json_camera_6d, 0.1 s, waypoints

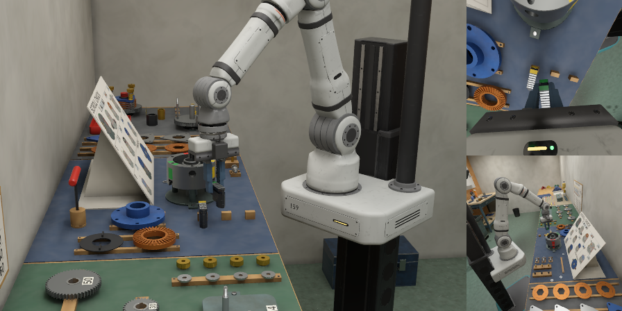R -44 74 1536, 2 97 25, 90 -13 43, 18. Base. Camera 611, 1 -96 -29
{"arm": {"position": [-0.044, 0.074, 1.536], "rotation": [-0.445, -0.214, 0.869, 0.895, -0.128, 0.427], "gripper": 0.018}, "base": [0.000, 0.000, 0.000]}

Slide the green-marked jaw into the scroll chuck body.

{"arm": {"position": [-0.087, 0.054, 1.533], "rotation": [-0.781, -0.134, 0.609, 0.623, -0.226, 0.749], "gripper": 0.000}, "base": [0.000, 0.000, 0.000]}
